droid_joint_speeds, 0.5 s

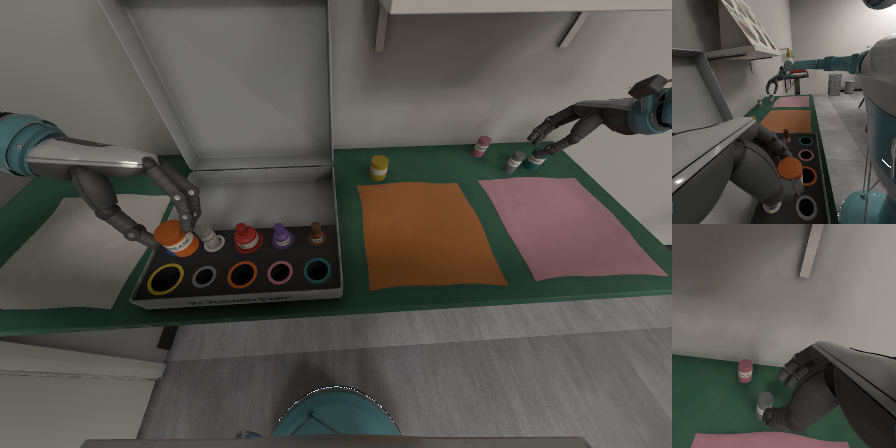R joints 110 73 -88 81 -84 47 -147, 662 -447 80, 15 45 -88, 95 -31 1, 42, tips 15 18 124, 22 75 126, 4 76 125. L joints 97 80 -69 119 139 -69 -14, 401 216 134, -46 -38 -80, -52 85 -10, 28, tips 15 -24 124, 21 -67 125, 4 -67 125. Torso joints 116. Base. Camera 234 0 375, 59 0 -81, 0 -100 0

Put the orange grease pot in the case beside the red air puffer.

[0.00, 0.00, 0.00, 0.00, 0.00, 0.00, 0.00, 0.57, 0.000, 0.000, 0.000, 0.000, 0.000, 0.000, 0.000, 0.000, 0.000, -0.12, -0.22, -0.06, 0.19, -0.19, 0.22, 0.08, 0.86, 0.000, 0.000, 0.000, 0.000, 0.000, 0.000, 0.000, 0.000, 0.000, 0.000, 0.000, 0.000, 0.000]
